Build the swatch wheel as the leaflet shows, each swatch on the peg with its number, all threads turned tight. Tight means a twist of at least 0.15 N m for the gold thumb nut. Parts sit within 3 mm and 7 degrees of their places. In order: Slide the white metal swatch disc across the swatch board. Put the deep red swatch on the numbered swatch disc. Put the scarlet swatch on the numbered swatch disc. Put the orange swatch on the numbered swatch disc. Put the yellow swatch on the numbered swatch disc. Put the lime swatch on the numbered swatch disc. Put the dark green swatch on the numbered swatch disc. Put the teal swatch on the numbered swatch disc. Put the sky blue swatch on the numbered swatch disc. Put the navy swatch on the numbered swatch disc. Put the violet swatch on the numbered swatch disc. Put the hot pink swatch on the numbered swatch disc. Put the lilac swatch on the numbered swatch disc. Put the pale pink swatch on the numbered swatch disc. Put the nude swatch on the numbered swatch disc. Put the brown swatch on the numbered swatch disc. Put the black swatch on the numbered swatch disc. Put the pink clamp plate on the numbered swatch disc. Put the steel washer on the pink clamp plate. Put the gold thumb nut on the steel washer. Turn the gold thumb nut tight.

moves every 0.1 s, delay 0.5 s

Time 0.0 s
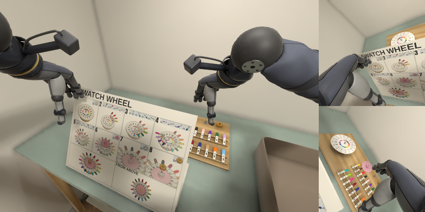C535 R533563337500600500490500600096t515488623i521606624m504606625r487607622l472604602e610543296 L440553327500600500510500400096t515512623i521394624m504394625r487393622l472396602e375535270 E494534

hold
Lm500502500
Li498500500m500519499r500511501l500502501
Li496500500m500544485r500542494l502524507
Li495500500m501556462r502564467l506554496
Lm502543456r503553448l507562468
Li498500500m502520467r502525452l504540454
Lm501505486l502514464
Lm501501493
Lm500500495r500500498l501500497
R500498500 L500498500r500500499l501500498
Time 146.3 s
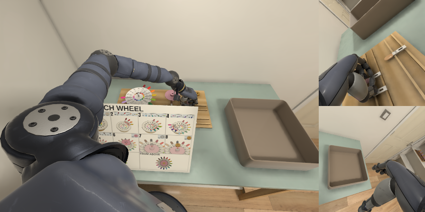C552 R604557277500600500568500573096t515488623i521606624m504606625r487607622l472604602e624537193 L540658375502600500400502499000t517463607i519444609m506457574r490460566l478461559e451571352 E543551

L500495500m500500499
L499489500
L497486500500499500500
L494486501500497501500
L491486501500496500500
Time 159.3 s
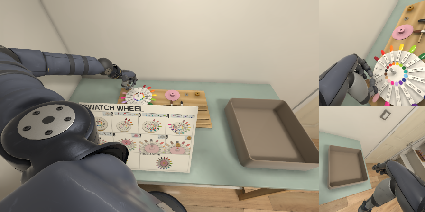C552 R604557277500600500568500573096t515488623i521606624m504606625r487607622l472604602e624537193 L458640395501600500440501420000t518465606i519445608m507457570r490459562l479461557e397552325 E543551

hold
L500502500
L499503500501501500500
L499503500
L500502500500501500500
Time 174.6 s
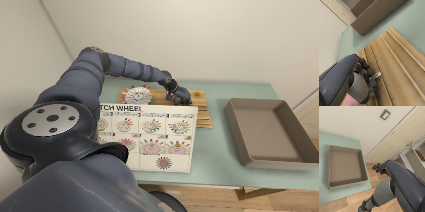C552 R604557277500600500568500573096t515488623i521606624m504606625r487607622l472604602e624537193 L531658376501600500400501499003t517467606i518439608m506457574r491460565l479461559e444569352 E543551

Lt500499498i500502498r499500498l500500498
Lm500500497
Lr500499498l501500498
L500499500
L500498500
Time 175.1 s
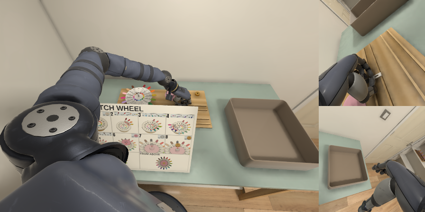C552 R604557277500600500568500573096t515488623i521606624m504606625r487607622l472604602e624537193 L531658376501600500400501499000t517465607i519445608m506457574r491460565l478461559e444569352 E543551

L500492500t501498500m500500499r500500499
L499487500
L496485501
L492486502
L489486505
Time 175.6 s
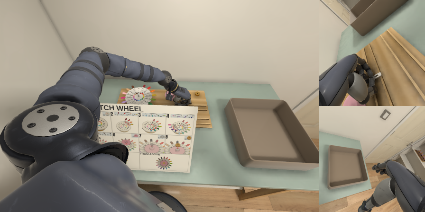C552 R604557277500600500568500573096t515488623i521606624m504606625r487607622l472604602e624537193 L531658376501600500400501499000t517465606i519445608m506457571r490459563l479461557e445569352 E543551

L486488506500499500500
L482490507
L478491509500498499500e483493496
L474492510
L470492512500498500500
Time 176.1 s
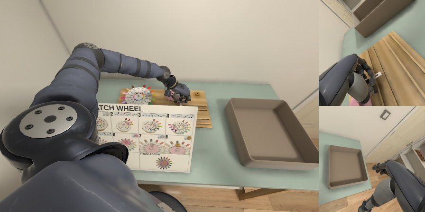C552 R604557277500600500568500573096t515488623i521606624m504606625r487607622l472604602e624537193 L529651376501600500400501499000t518465606i519445608m506457570r490459562l479461557e441565352 E543551

L463493514499498500500
L457494517500498500500
L450495520500497500500
L446496521500496499500
L445498522500496499500
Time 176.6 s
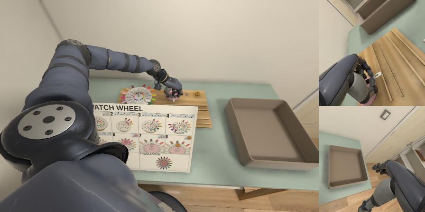C552 R604557277500600500568500573096t515488623i521606624m504606625r487607622l472604602e624537193 L517645381502600500400502496000t518465607i519445608m506457570r490459562l479461557e432562349 E543551

L447500521500497500500
L454502519499497500500
L462503516
L473506511500499500500e499498499
L484508506501499500500
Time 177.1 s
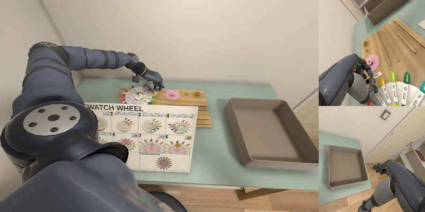C552 R604557277500600500568500573096t515488623i521606624m504606625r487607622l472604602e624537193 L491642392503600501401503490000t518465607i519445608m506457570r490459562l479461557e417560342 E543551

L493505503
hold
hold
L499501501500502501500
L499502502500505501500
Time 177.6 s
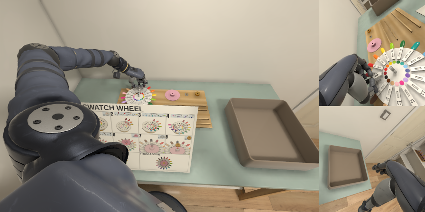C552 R604557277500600500568500573096t515488623i521606624m504606625r487607622l472604602e624537193 L470645400504600500401504486000t518465607i519445608m506457570r490459562l479461557e412559339 E543551

L499502502
L500502500499502500500
L501502500
L502502500500500500500
hold
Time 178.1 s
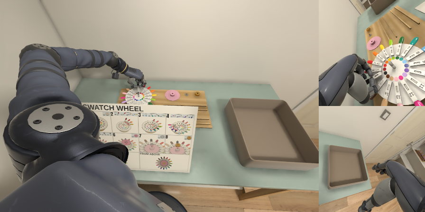C552 R604557277500600500568500573096t515488623i521606624m504606625r487607622l472604602e624537193 L468646401503600501401503487000t518465607i519445608m506457570r490459562l479461557e413560339 E543551

L501501500
L500501500
L499501499
L498501499
hold
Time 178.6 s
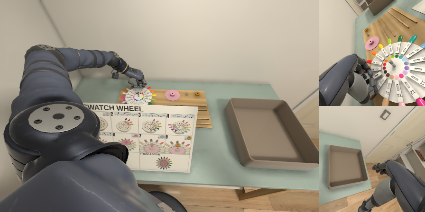C552 R604557277500600500568500573096t515488623i521606624m504606625r487607622l472604602e624537193 L469647402503600500400503491000t518465607i519445608m506457570r490459562l479461557e415561341 E543551

hold
L501501499
L501501498
hold
L500500499
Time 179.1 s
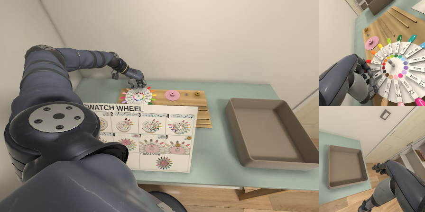C552 R604557277500600500568500573096t515488623i521606624m504606625r487607622l472604602e624537193 L469648401503600500400503491000t518465607i519445608m506457570r490459562l479461557e415561341 E543551

hold
hold
Li500501500
Lt500499500
Lt500501500i500499500
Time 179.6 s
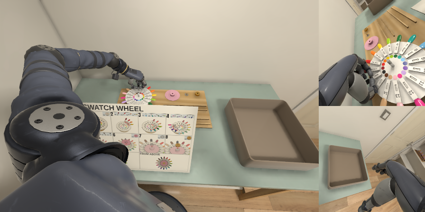C552 R604557277500600500568500573096t515488623i521606624m504606625r487607622l472604602e624537193 L469648401503600500400503491000t518465607i519445608m506457570r490459562l479461557e415561340 E543551

Lt500503500i500498500
Lt500504500i499496499
Lt500509500i499489500m500500501r500500501l500500501
Lt499512500i498484500m500500502r500500502l500500502
Lt499511499
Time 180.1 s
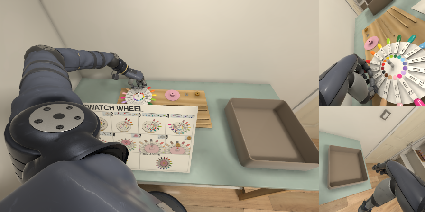C552 R604557277500600500568500573096t515488623i521606624m504606625r487607622l472604602e624537193 L469648401503600500400503491000t518465607i519445608m506457570r490459562l479461557e415561340 E543551

Lt498513502i498488501m500500502r500500502l500500502
Lt499510501m500500502r500500502
L501500500
L503496500i500500499
L509491500500501500500
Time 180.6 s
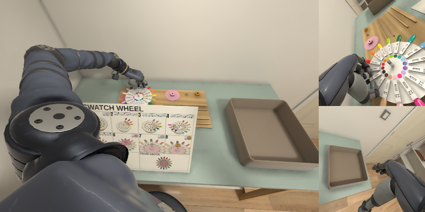C552 R604557277500600500568500573096t515488623i521606624m504606625r487607622l472604602e624537193 L469648401503600500400503491014t517474606i517433607m506457571r490459564l479461558e415561340 E543551

L524491499500502500500t500497499i500502500m500500501
L540495498500503500500t501495499
L553500497500504501500
L560503497500504501500e532505516
L562506497500505501500t500498500
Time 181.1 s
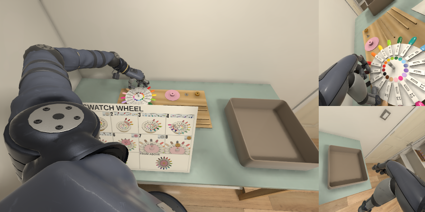C552 R604557277500600500568500573096t515488623i521606624m504606625r487607622l472604602e624537193 L469647401503600500400503491029t516485607i516425608m506457573r490459566l478461559e414561340 E543551

L559508498501505500500
L552511497501504500500
L543514497500503501500
L528516498
L515516499
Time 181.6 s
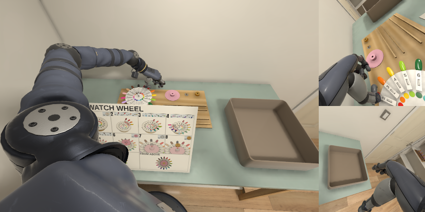C552 R604557277500600500568500573096t515488623i521606624m504606625r487607622l472604602e624537193 L496646399502600499400502498023t517480606i516427608m506457574r490459566l478461559e425563346 E543551

L505509500501500499500
hold
hold
L500500499
L500501500
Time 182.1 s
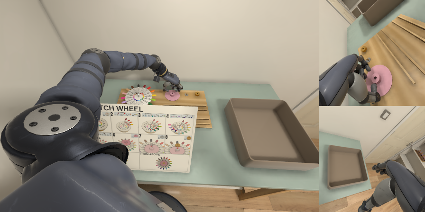C552 R604557277500600500568500573096t515488623i521606624m504606625r487607622l472604602e624537193 L519653398500600499400500504022t517479606i516427608m506457574r490459566l478461559e445570351 E543551

L500505500500501500500
L500510500
L500510500500500501500e507503501
L500507501
L501504500
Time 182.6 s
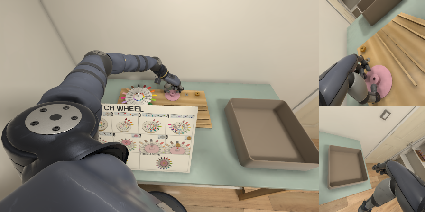C552 R604557277500600500568500573096t515488623i521606624m504606625r487607622l472604602e624537193 L520655398501600500400501504022t517479606i516427608m506457574r490459566l478461559e447572351 E543551

L499503499
L499501500
hold
hold
hold
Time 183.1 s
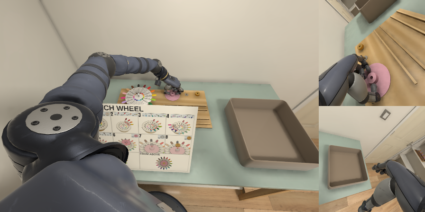C552 R604557277500600500568500573096t515488623i521606624m504606625r487607622l472604602e624537193 L520659398500600500400500505022t517479606i516427608m506457574r490459566l478461559e449573351 E543551

Lt500496500i500505500
hold
Li501505500
Lt501497500i501505500
Li501505500
Lt500498500i500505500
Lt500501500i500501499
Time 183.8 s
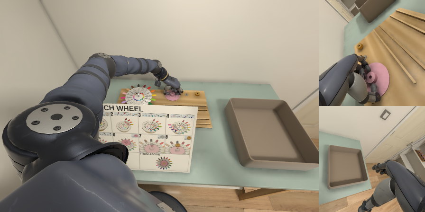C552 R604557277500600500568500573096t515488623i521606624m504606625r487607622l472604602e624537193 L520659398500600500400500505021t517478606i517428608m506457574r490459566l478461559e449574351 E543551

Lt499498499i500503498m500500498r500500498l500500498
Lt500497498i501504497m500500497r500500497l501500497
Lt500495498i501505498m500500497
Lm500500497r500500497l501499497
Lt500498499i500504499m500500497r500500497
Lt500499500i500503500m500500497l500500498
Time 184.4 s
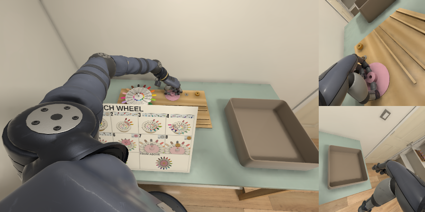C552 R604557277500600500568500573096t515488623i521606624m504606625r487607622l472604602e624537193 L520659398500600500400500505014t517475607i517435608m506457574r490459566l478461559e449574351 E543551

L500499500m500500497r500499498l500500498
L500495500i501504499m500499498l500500499
L500488500
L496482499
L490477497
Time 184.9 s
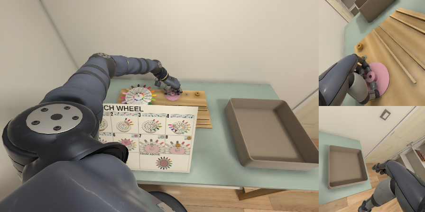C552 R604557277500600500568500573096t515488623i521606624m504606625r487607622l472604602e624537193 L520659398500600500400500505012t517473606i517435608m506457570r490459562l479460555e449574351 E543551

L478474494
L463475490
L452478487e451479486
L446478486e451480482
L445480485t500498499i501505498e453483478
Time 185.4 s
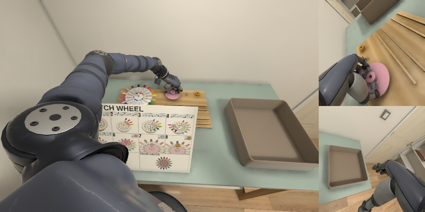C552 R604557277500600500568500573096t515488623i521606624m504606625r487607622l472604602e624537193 L519655398500600500400500505013t517473607i518434609m506456567r490459560l479460554e446571351 E543551

L446482485m500500499r500500499
L450487487t500497498i501506497m500500498r500499498l500499499
L457492489499500499500m500500497l500499498
L468499491m500499498r499499498
L480506495t499498499i500505498
